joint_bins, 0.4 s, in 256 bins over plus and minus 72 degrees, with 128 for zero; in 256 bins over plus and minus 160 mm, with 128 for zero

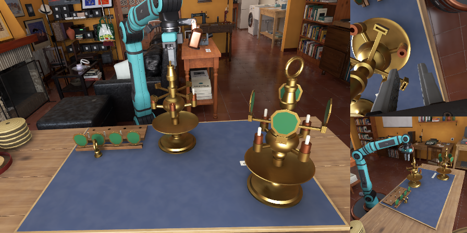R joints -42 -3 82 0 101 -57, 465 367 1164, 0 0 -100, -99 -17 0, 28. Base. Camera 1294 641 1405, -83 -29 -47, -28 96 -8

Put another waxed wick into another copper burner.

147 120 142 128 122 104 64 128 128 128
